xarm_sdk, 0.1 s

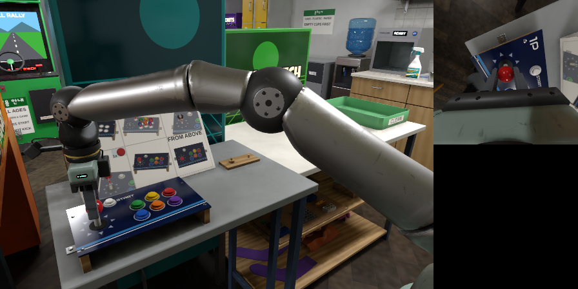R 565 432 96, 0 0 -100, 96 -27 0, 33. Base. Camera -17 490 456, 78 -50 -38, -54 -84 -1
arm.set_servo_cartesian([565.3, 431.6, 95.8, 180.0, -0.2, 74.3])
arm.set_gripper_position(255)
base.move(0.0, 0.0, 0.0)

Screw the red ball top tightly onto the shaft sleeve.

arm.set_servo_cartesian([565.4, 430.7, 95.9, 180.0, -0.2, 74.3])
arm.set_gripper_position(332)
base.move(0.0, -0.1, 0.0)
